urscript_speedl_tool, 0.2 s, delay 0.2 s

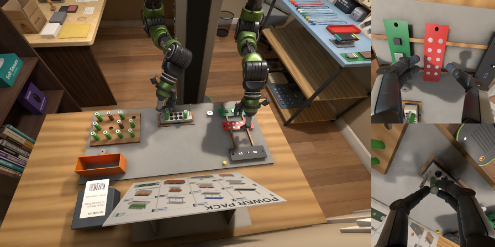R -64 588 455, -4 100 -9, 61 9 78, 9, tips 0 -14 145, 12 12 147, -12 13 147. L 272 626 430, -1 100 2, 12 2 -99, 52, tips 0 35 146, 12 -34 147, -12 -34 147. Base. Camera 688, 3 84 55, 100 -3 0

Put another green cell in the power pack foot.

speedl(in_tool([0.000, 0.000, 0.000, 0.00, 0.00, 0.00]), a=5) # right
rq_move(255) # right
set_thumb([0.000, 0.000, 0.000]) # right
set_index([0.000, 0.000, 0.000]) # right
set_middle([0.000, 0.000, 0.000]) # right
speedl(in_tool([0.000, 0.000, 0.000, 0.00, 0.00, 0.00]), a=5) # left
rq_move(150) # left
set_thumb([0.000, 0.000, 0.000]) # left
set_index([0.000, 0.000, 0.000]) # left
set_middle([0.000, 0.000, 0.000]) # left
set_base([0.000, 0.000, 0.00])
